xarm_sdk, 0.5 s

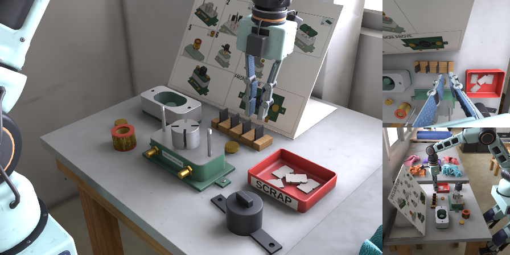R 555 -59 95, -6 5 -100, 22 -97 -7, 16. Camera -55 -538 513, 57 64 -51, 73 -68 -5
arm.set_servo_cartesian([555.5, -59.2, 95.2, -176.2, 2.9, 13.0])
arm.set_gripper_position(98)

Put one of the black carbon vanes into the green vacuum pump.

arm.set_servo_cartesian([587.2, 6.1, 82.9, -180.1, -0.1, -2.4])
